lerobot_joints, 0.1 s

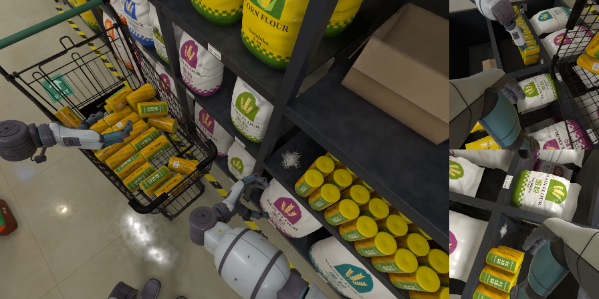R joints 68 47 -96 119 -16 -99 33, 605 -265 875, 36 -84 -40, 91 41 -3, 80, tips 22 8 153, 29 108 155, 6 109 154. L joints 38 85 -51 133 -12 -13 6, 576 280 1032, 92 4 -39, -4 100 2, 90, tips 22 -3 153, 30 -113 155, 5 -114 154. Torso joints 529. Base. Camera 349 -226 1675, 42 19 -89, 44 -90 2
{"right_j1.pos": 68.3, "right_j2.pos": 47.3, "right_j3.pos": -96.2, "right_j4.pos": 118.9, "right_j5.pos": -16.2, "right_j6.pos": -98.9, "right_j7.pos": 33.3, "right_grip.pos": 68, "right_thumb_x.pos": 21.6, "right_thumb_y.pos": 7.6, "right_thumb_z.pos": 153.3, "right_index_x.pos": 29.3, "right_index_y.pos": 108.2, "right_index_z.pos": 154.6, "right_middle_x.pos": 5.9, "right_middle_y.pos": 108.6, "right_middle_z.pos": 154.0, "left_j1.pos": 38.0, "left_j2.pos": 85.0, "left_j3.pos": -51.2, "left_j4.pos": 133.3, "left_j5.pos": -12.4, "left_j6.pos": -12.7, "left_j7.pos": 6.1, "left_grip.pos": 76, "left_thumb_x.pos": 21.6, "left_thumb_y.pos": -2.9, "left_thumb_z.pos": 153.0, "left_index_x.pos": 30.2, "left_index_y.pos": -112.7, "left_index_z.pos": 154.6, "left_middle_x.pos": 5.4, "left_middle_y.pos": -113.8, "left_middle_z.pos": 154.1, "t1.pos": 528.9, "forward.pos": 0.0, "left.pos": 0.0, "turn_left.pos": 0.0}

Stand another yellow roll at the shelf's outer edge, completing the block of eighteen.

{"done": true}
